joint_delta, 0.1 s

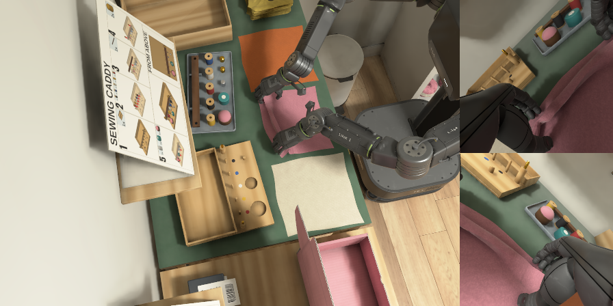R joints 97 19 -117 73 -113 49 -110, 667 -86 17, -1 0 -100, 100 -1 -1, 47, tips 13 9 104, 18 69 105, 3 69 105, -10 70 103, -23 69 93. L joints 93 24 -110 78 61 -53 69, 655 92 16, 0 0 -100, -100 1 0, 36, tips 12 -15 105, 17 -64 106, 3 -64 106, -11 -65 103, -23 -66 92. Torso joints 613. Base. Camera 893 640 1458, -3 -36 -93, -98 20 -4

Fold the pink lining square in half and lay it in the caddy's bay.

R497499499497498498501500t500500500i500500500m500500500r500500500l499503499 L498499500498498501501501t500500500i500500500m500500500r500499500 B500500500
